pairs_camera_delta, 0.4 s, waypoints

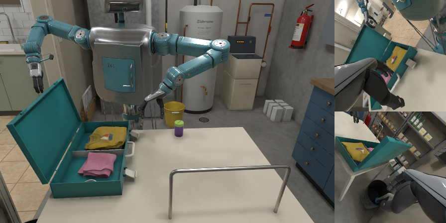R -678 -121 1197, -1 90 44, 33 42 -85, 34, tips 15 23 124, 21 71 125, 4 71 126. L -71 23 1070, -3 98 22, 100 4 -5, 75, tips 15 -2 124, 21 -92 125, 4 -92 125. Base. Camera 1477, 1 -89 -45

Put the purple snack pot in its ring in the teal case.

R: position x=+0 y=+0 z=+0 grip=+1 thumb thumb_x=+0 thumb_y=+0 thumb_z=+0 index index_x=+0 index_y=+0 index_z=+0 middle middle_x=+0 middle_y=+0 middle_z=+0 | L: position x=+6 y=+0 z=+0 rotation rx=+0.0 ry=+0.5 rz=+0.2 grip=+1 thumb thumb_x=+0 thumb_y=+0 thumb_z=+0 index index_x=+0 index_y=+0 index_z=+0 middle middle_x=+0 middle_y=+0 middle_z=+0 | base forward=+2 left=-8 turn_left=+0.4
